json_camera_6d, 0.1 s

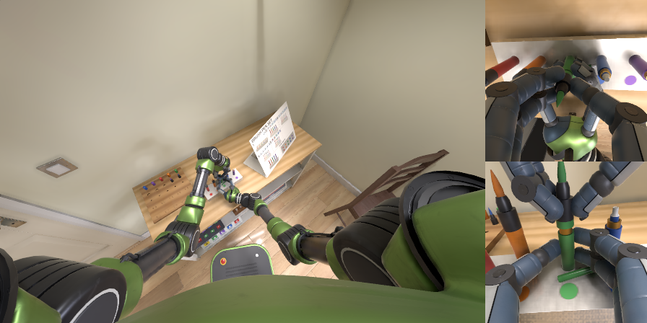R -126 114 966, -59 -62 52, 81 -50 32, 8, tips 0 -12 144, 12 13 146, -12 13 146. L -123 83 928, -13 60 79, 87 -30 38, 3, tips 0 11 145, 12 -10 146, -12 -9 146. Base. Camera 940, 0 -54 -84
{"right": {"position": [-0.126, 0.114, 0.966], "rotation": [-0.059, -0.605, -0.794, 0.806, -0.498, 0.320], "gripper": 0.008, "thumb": [0.000, -0.012, 0.144], "index": [0.012, 0.013, 0.146], "middle": [-0.012, 0.013, 0.146]}, "left": {"position": [-0.123, 0.083, 0.928], "rotation": [-0.467, -0.740, 0.483, 0.874, -0.303, 0.380], "gripper": 0.003, "thumb": [0.000, 0.011, 0.145], "index": [0.012, -0.010, 0.146], "middle": [-0.012, -0.009, 0.146]}, "base": [0.000, 0.000, 0.000]}

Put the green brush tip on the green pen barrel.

{"right": {"position": [-0.125, 0.115, 0.966], "rotation": [-0.058, -0.604, -0.795, 0.805, -0.499, 0.321], "gripper": 0.000, "thumb": [0.000, 0.009, 0.134], "index": [0.012, -0.007, 0.136], "middle": [-0.012, -0.007, 0.136]}, "left": {"position": [-0.122, 0.086, 0.930], "rotation": [-0.067, -0.826, 0.560, 0.985, 0.034, 0.169], "gripper": 0.000, "thumb": [0.000, 0.002, 0.141], "index": [0.012, -0.002, 0.143], "middle": [-0.012, -0.001, 0.142]}, "base": [0.000, 0.000, 0.000]}
